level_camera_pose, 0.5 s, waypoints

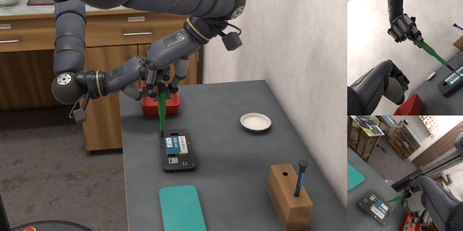R -23 472 784, -10 99 10, -97 -7 -25, 0, tips 14 38 124, 17 62 125, 7 45 62, -10 43 56, -21 39 53. L -20 528 897, 86 49 15, -51 86 8, 0, tips 21 -44 81, 17 -48 124, 6 -44 74, -10 -40 66, -23 -38 60. Base. Camera 1489, 0 56 83, 100 1 0
R494618446490599510403493475000t500500500i500500500m500500500r500500500l500500500 L495632474586549515449586508000t500500500i500500500m500500500r500500500l500500500 B500500500

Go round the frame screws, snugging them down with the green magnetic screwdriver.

R494619446490599510403493475000t504521492i503479492r500499500l501500500 L495632474585549516449586508000i500500501m500500501 B501500500
